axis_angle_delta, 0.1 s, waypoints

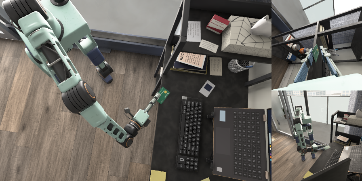R 532 252 17, -25 93 -25, -7 24 97, 30. Camera 584 70 986, -15 12 -98, 60 80 0

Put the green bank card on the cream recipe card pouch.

position: 0.0 -0.1 0.2; rotation: -0.06 0.21 -0.98 0.9; gripper: 1.3
